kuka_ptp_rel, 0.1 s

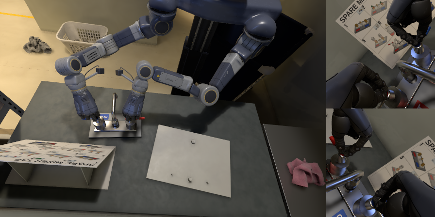R joints 69 61 -59 78 80 -84 -45, 511 -379 137, 0 0 -100, 73 68 0, 0, tips 15 42 124, 24 50 125, 6 51 124, -10 41 60, -21 41 54. L joints -34 62 -49 62 10 -92 65, 463 -232 132, -1 0 -100, -99 12 1, 0, tips 15 -43 125, 24 -53 126, 7 -51 126, -10 -41 61, -21 -40 55. Torso joints 629. Base. Camera 805 -75 828, -52 -2 -85, -24 96 12

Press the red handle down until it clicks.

R: PTP_REL {A1 -0.06, A2 0.02, A3 0.01, A4 -0.12, A5 0.01, A6 0.02, A7 -0.05}
L: PTP_REL {A1 -0.02, A2 -0.29, A3 -0.07, A4 -0.25, A5 -0.15, A6 0.43, A7 0.10}
